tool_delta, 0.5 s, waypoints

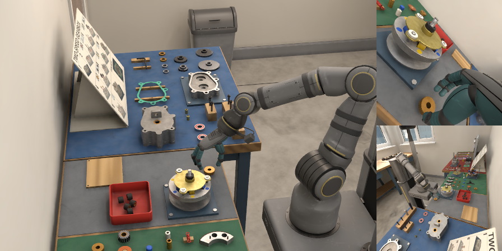R 53 944 1184, 0 100 0, -99 0 -15, 40, tips 13 14 104, 20 66 105, 5 67 105. Base. Camera 979, -1 56 83, 100 1 0

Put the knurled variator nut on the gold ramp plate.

R500499522500500500502t500498500i500501500m500500501 B500500500
